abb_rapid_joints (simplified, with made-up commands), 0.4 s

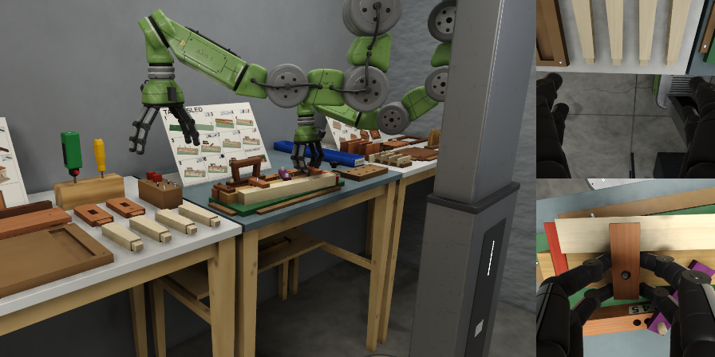R joints -20 -1 40 69 121 151 56, 455 -46 77, -13 2 -99, 13 99 0, 22, tips 18 -19 147, 18 20 147, -18 20 146, -18 -19 146. L joints 45 2 77 39 75 -165 120, 408 528 244, 0 0 -100, 0 -100 0, 126, tips 18 74 147, 18 -74 147, -18 -74 147, -18 74 147. Torso joints 821. Base. Camera -467 1020 436, 70 -66 -27, -69 -73 1
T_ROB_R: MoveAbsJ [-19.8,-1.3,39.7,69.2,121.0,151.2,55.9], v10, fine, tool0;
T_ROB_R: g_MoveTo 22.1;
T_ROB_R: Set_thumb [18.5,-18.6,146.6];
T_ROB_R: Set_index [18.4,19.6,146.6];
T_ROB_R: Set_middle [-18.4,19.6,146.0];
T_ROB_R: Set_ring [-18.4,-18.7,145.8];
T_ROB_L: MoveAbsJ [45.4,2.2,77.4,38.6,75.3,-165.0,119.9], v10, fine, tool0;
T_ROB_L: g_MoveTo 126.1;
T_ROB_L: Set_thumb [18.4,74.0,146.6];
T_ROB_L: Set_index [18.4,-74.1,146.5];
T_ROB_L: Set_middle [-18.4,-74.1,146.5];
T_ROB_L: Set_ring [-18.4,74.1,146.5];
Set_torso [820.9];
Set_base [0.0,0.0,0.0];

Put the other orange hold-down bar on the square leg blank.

T_ROB_R: MoveAbsJ [-19.8,-0.4,36.8,70.1,123.3,148.5,58.0], v30, fine, tool0;
T_ROB_R: g_MoveTo 7.2;
T_ROB_R: Set_thumb [18.5,-1.5,139.8];
T_ROB_R: Set_index [18.4,-4.3,136.7];
T_ROB_R: Set_middle [-18.4,-2.7,136.6];
T_ROB_R: Set_ring [-18.4,2.3,137.4];
Set_base [-0.2,0.1,0.0];
